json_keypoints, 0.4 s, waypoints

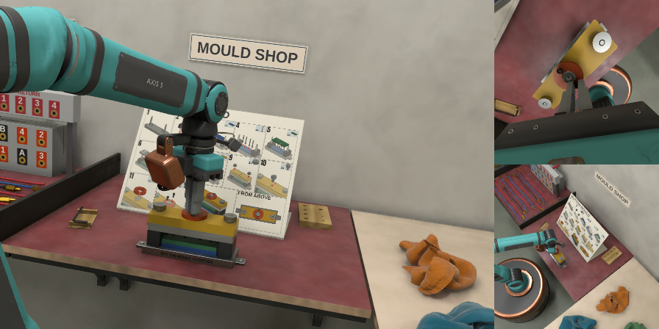R 432 1 118, 0 0 -100, -26 -96 0, 8. Base. Camera -311 -484 444, 87 43 -24, 47 -88 11
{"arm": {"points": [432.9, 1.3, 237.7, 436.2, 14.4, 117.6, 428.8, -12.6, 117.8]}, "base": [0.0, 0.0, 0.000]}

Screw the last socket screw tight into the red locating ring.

{"arm": {"points": [432.8, 1.0, 235.1, 436.9, 10.0, 115.1, 427.8, -8.0, 115.2]}, "base": [0.1, -0.1, 0.000]}
